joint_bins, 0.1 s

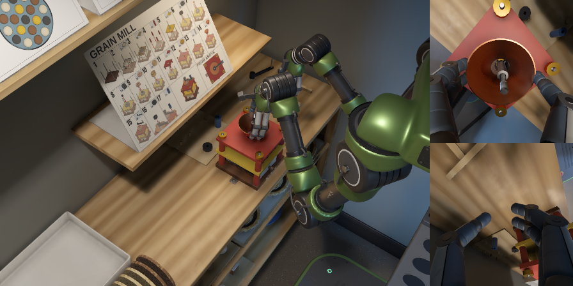R joints 6 6 120 -7 -85 -155, 534 -263 140, 8 15 -98, -87 49 0, 29, tips 0 -24 145, 12 23 146, -12 23 146. L joints -32 14 120 3 -93 158, 505 -13 202, 16 13 -98, 65 -76 0, 90, tips 0 54 146, 12 -53 147, -12 -52 147. Torso joints 639. Base. Camera -57 991 1427, 38 -53 -76, -81 -59 1

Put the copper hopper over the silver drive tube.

128 128 128 128 128 128 59 128 128 128 128 128 128 128 128 128 128 127 128 128 129 128 152 128 128 128 128 128 128 128 128 128 128 128 128 128
